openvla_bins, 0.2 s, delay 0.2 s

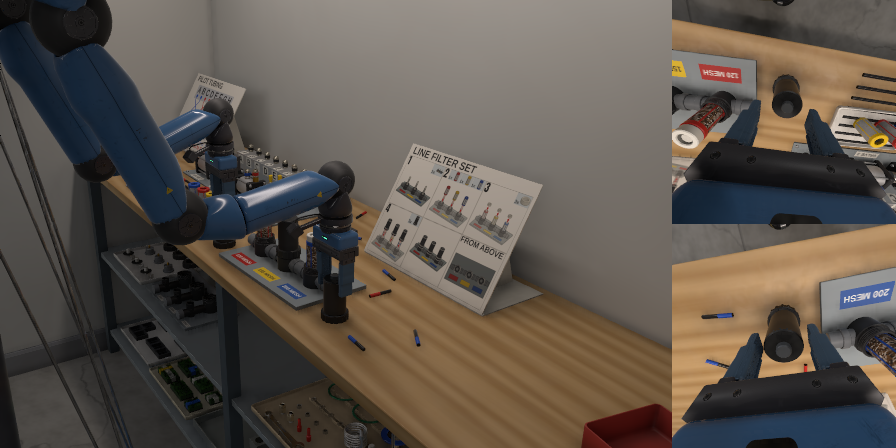R -2 123 1469, -1 94 35, -58 -29 76, 63. L -287 -61 1818, 0 93 36, -53 -31 79, 63. Base. Camera 711, 0 -94 -35

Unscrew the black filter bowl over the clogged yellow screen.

128 114 122 130 129 126 172 146 126 109 128 206 159 184 128 128 128
